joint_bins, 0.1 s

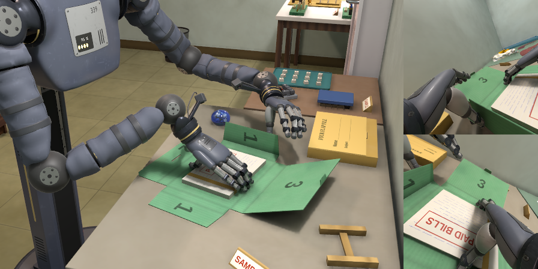R joints 18 5 -51 105 -8 -82 59, 466 50 759, 4 21 -98, 100 -5 3, 96, tips 15 -37 105, 22 130 107, 4 130 108, -13 131 104, -30 124 85. L joints 12 41 -18 92 109 -38 -54, 560 196 829, 30 -60 -74, -65 44 -62, 96, tips 13 14 122, 21 -106 124, 4 -106 125, -12 -107 122, -28 -103 103. Torso joints 653. Base. Camera 925 -851 1392, -44 78 -45, 87 50 0

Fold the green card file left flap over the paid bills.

128 128 128 128 128 128 128 255 128 128 128 128 128 128 128 128 128 128 128 128 128 128 128 131 128 123 132 121 131 134 255 128 128 128 128 128 128 128 128 128 128 128 128 128 128 128 128 128 128 128
